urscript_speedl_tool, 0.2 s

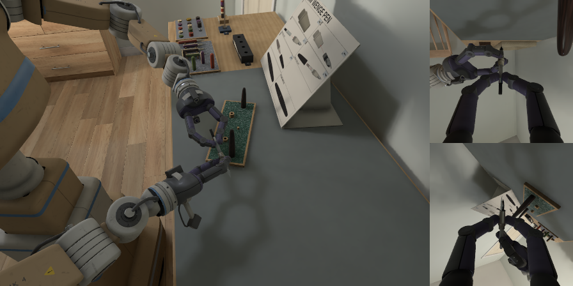R -5 447 367, 70 20 69, -62 64 45, 7, tips 0 -11 146, 0 13 145. L -18 414 402, 43 24 -87, 90 -2 43, 0, tips 0 8 144, 0 -9 146. Base. Camera 560, -3 72 69, 100 5 0

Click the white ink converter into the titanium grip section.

speedl(in_tool([0.000, 0.000, 0.000, 0.00, 0.00, 0.00]), a=5) # right
rq_move(255) # right
set_thumb([0.000, 0.000, 0.000]) # right
set_index([0.000, 0.000, 0.000]) # right
speedl(in_tool([0.013, -0.003, 0.020, 0.00, 0.00, 0.00]), a=5) # left
rq_move(255) # left
set_thumb([0.000, 0.000, 0.000]) # left
set_index([0.000, 0.005, 0.000]) # left
set_base([0.000, 0.000, 0.00])
